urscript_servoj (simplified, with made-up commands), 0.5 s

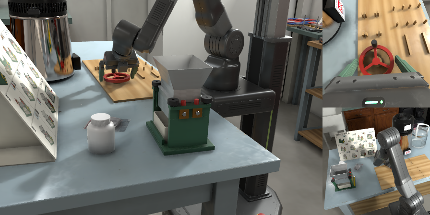R joints -18 39 106 -42 56 139, 485 -41 863, -1 -59 -81, -100 1 1, 110. Torso joints 398. Base. Camera 823 1241 1256, -35 -86 -36, -93 37 3
servoj([-0.3188, 0.6822, 1.8539, -0.7332, 0.9796, 2.4289])
rq_move(1)
set_torso([0.398])
set_base([0.000, 0.000, 0.0000])

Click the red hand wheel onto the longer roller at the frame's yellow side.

servoj([-0.3198, 0.6887, 1.8520, -0.7336, 0.9780, 2.4315])
rq_move(94)
set_base([0.000, 0.000, 0.0001])
